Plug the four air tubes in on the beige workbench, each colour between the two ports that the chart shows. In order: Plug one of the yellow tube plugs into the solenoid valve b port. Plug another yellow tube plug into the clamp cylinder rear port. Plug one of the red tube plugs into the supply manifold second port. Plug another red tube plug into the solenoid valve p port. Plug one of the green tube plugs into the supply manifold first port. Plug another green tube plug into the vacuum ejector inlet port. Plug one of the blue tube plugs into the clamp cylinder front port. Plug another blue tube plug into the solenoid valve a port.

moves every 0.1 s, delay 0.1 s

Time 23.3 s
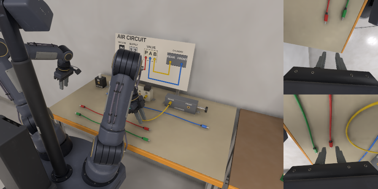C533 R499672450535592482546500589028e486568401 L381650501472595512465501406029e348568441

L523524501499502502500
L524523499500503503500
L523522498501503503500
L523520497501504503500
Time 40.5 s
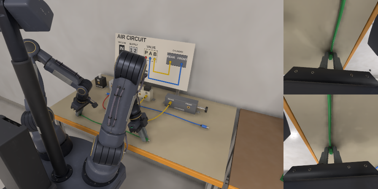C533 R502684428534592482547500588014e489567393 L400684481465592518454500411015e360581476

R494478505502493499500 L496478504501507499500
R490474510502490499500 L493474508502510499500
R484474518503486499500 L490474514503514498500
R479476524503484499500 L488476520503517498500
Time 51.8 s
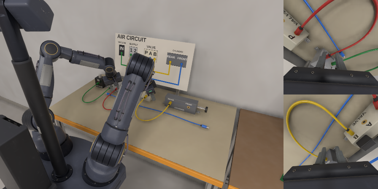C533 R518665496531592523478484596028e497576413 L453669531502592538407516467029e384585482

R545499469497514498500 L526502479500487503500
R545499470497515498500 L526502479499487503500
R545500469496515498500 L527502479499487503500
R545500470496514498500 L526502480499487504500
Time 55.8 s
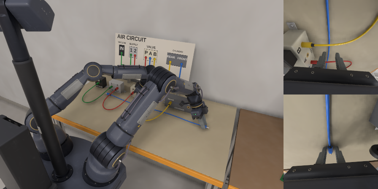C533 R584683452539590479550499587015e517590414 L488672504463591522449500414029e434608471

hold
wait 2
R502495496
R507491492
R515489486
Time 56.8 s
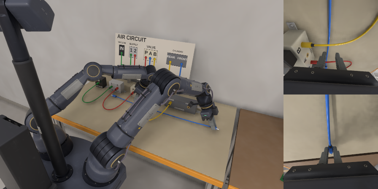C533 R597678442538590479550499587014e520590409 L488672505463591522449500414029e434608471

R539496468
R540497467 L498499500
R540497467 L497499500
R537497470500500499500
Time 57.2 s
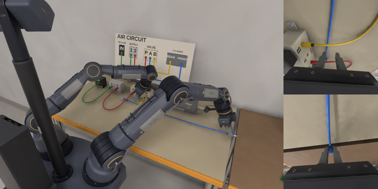C533 R616677427538590479550499587014e529598403 L488672505464591522449500414029e434607471

R532497475
R525498481
R518499487
R509498493
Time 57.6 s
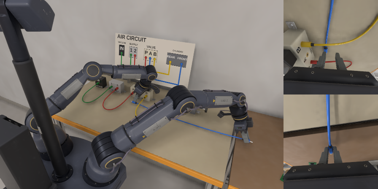C533 R627677419539590479550499586014e534604401 L488672505464591522449500414029e434607471

hold
R498498500
hold
hold
L498504502500502500508
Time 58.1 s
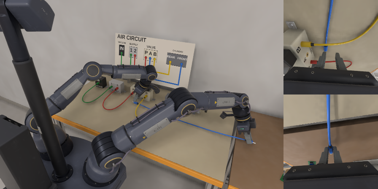C533 R629677418539590479550499586014e535606400 L488672505463591522449500414029e434607471

L498509505500504500500
L497513507500505500500
L497516508500505500500
L496517508500504500500
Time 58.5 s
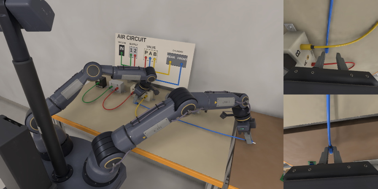C533 R629677418539590479550499586014e535606400 L487676507464590523445500416037e434608472

L495516507
L495512504500501499500
L496507501
L498502500
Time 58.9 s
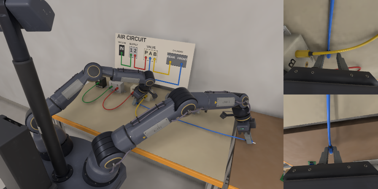C533 R629677418539590479550499586014e535606400 L486683510465590525442500419037e433610474

hold
L498500500500500500464
hold
hold
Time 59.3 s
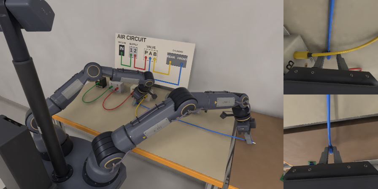C533 R629677418539590479550499586014e535606400 L486683510466591525442500419037e433610475

L499499499
hold
hold
hold
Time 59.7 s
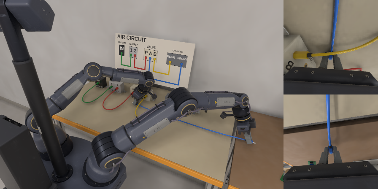C533 R629677418539590479550499586014e535606400 L486683510466591525442500419015e433610475

hold
R498498500500498500500 L499495499500503500500
R498498501500494500500 L498491499501505500500
R496498503500490499500 L498489499501508500500
R494499506501487499500 L498490500500511499500
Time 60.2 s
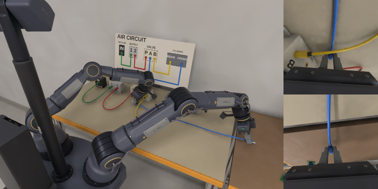C533 R629677418540590481545499589014e535604399 L486681510467590527438501422015e431607474

R492499509501485500500 L499493500500514499500
R491498511501483500500e497491487 L499495500501515499500
R489498513501482499500 L499497499501516499500
R487498513501482499500 L498497499501516499500
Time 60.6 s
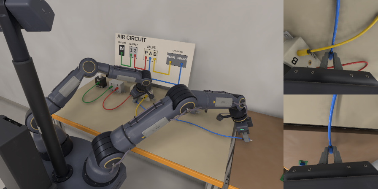C533 R626677422544590490526498597014e533600395 L486679510473590533425502434015e428603474

R484498515501482500500 L498497499501516499500
R481499517502481500500 L499497499500516499500e488492505
R479499518502481500500 L499497499500516499500
R476498520501482500500 L499497500500516499500
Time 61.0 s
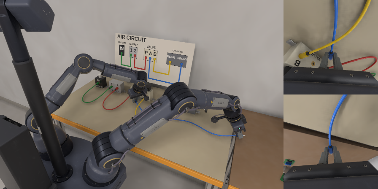C533 R620677429545589504498496600014e530595390 L486678509483590540411503455015e423598475

R473498522501482501500 L499497500501517499500
R470498523501481501500 L499497500501516499500
R468498524501482500500 L499497500500516499500
R465497526501482500500 L499497500500516499500
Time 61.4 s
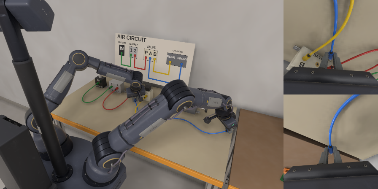C533 R609677438541589518471495596014e527590386 L486677510494590544403505478015e417594476

R462496528501481501500 L499496500500516498500
R460496528501481501500 L499496500500516498500e485498508
R458496529502482500500 L500496501500516499500
R456496530502482500500 L500497501500516499500
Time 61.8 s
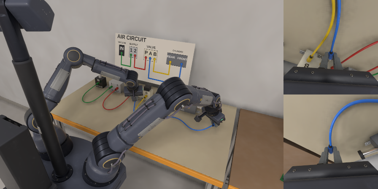C533 R594676450535589529446493584014e524586384 L486676510507590544400506502015e410592479

R456496530501482501500 L500496501500516499500
R455496530501482501500e500499500 L500496501500515499500
R456497531501483501500e502501502 L500497504500515499500
R463498529501484501500 L501498505499514498500
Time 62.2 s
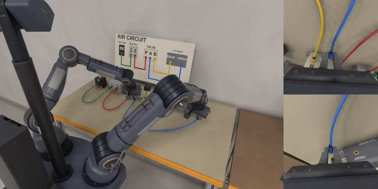C533 R573674465524588540423491564014e522584383 L487674511519589541404507528015e403591482

R472499526500486501500 L502499507499512499500
R481499521500489501500 L503499508500510499500
R491499516501492500500 L504500508500507499500
R499500509501496500500 L503500507500503500500
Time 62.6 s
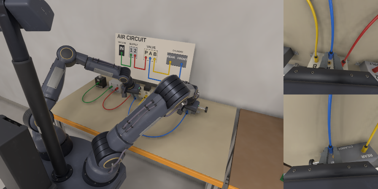C533 R563674475514589544413490548014e524587386 L488674514527589536411509544015e400593485

R500499504500498500500 L501500504500501500500
hold
hold
hold
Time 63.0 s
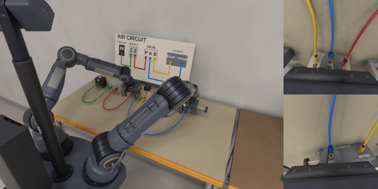C533 R563674477513588545411490545014e525588387 L489675516527589535412509546015e400593486

L499499500
R500500501 L500499502
R501500503499500500500 L501499503
R502499504498500501500 L501499504
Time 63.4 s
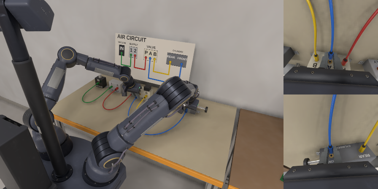C533 R563675478513589544412490546014e525588388 L489674516527589535411509546015e401594486

R502499504498500501500 L500500504
R501499504 L500500504
R501499504 L501499504
R501499504 L501499504
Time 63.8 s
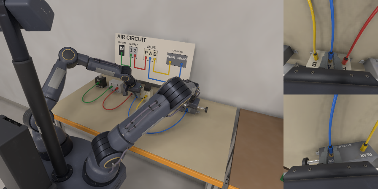C533 R564675479512590543412490546014e526589390 L490675518527589535411509546015e401595486

R501499504 L501499504
R501498504 L501499504
R502499505 L501499504
R503500506 L502499506
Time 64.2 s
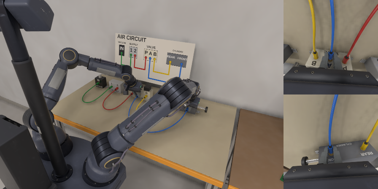C533 R565675481512590542412490546014e527591391 L491675520527590535411509546015e402596487

R503499506 L502499506
R502500506 L503499507
R503500507 L503499507
R504500508 L503499508
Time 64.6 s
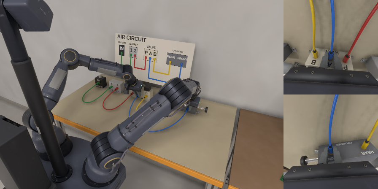C533 R566675482512590542412490546014e527592393 L491675521527590535411509545015e403597487

R504500509 L504499509
R504500509 L505499511
R504500509 L504499510
hold
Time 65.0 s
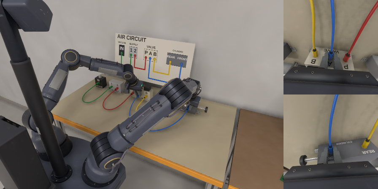C533 R566675483511590541412490546014e528593394 L492675522526590534411509546015e404598488

hold
R503500506 L502499506
R501500503 L501499503
R500500501 L499499500e496499500
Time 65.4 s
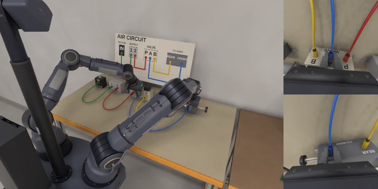C533 R566675483511590541412490546014e528593394 L492675522527590534411509546015e404598488

R499499499 L498499499
L498499499
L498499499
R499499500
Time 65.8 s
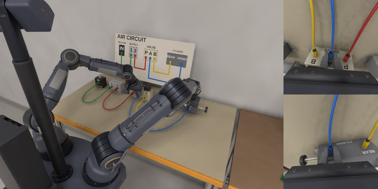C533 R566675483512590542412490546014e527592393 L492675522528589535412509546015e402598488

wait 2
R499499500500501500514 L499499500500500500514
R500499501
hold
L499499500
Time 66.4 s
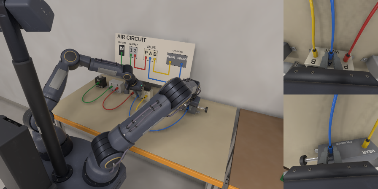C533 R567675483512590542412490546024e527592393 L492675522527589535412509546015e402598488

hold
hold
R498499499
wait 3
R498492497 L497493497
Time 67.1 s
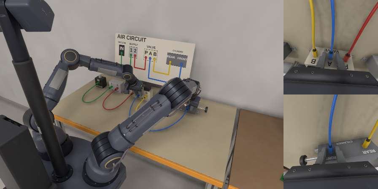C533 R567675483512590542412490546028e527592393 L492675522527589535412509546029e403598488

R497485492 L494485494
R497477485 L487478490
R498473478 L481474487
R501471470 L473472485
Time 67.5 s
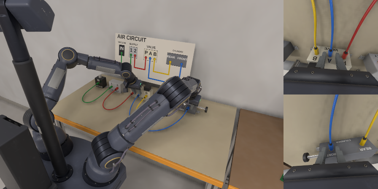C533 R566669480512590542412490547028e525589390 L490669520527589535412509546029e399594486

R504473463 L466473483
R506475457 L459475482
R508477454 L457477482
R508479456 L458480483e461482482
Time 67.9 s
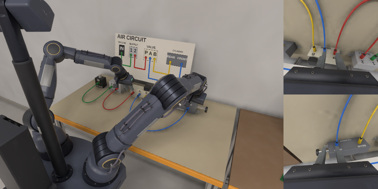C533 R568658465512590542412490547028e518581378 L476658513528589536412509546029e385583480

R507482462 L462483485
R505486471 L470486488
R504489478 L479489491
R502494489 L489495496
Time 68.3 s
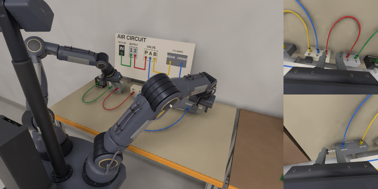C533 R572650448512590543412490546028e511577370 L460650506528589536412509546029e370576471

R500498496
hold
hold
L499499499
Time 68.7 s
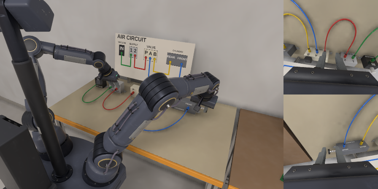C533 R572649446512590542412490546028e510576369 L458649505528589535412509546029e368575469

hold
L499499499
R499499499
L499499499
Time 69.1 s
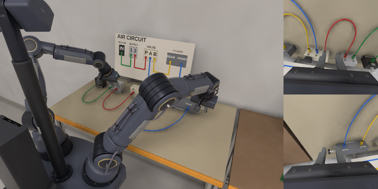C533 R572649446512590542412490546028e510576369 L458649505527589535412509546029e368575469

hold
L499499499
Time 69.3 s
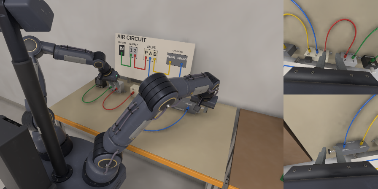C533 R572649445512590542412490546028e510576369 L458649505527589535412509546029e368575469

hold
hold
hold
hold
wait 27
done
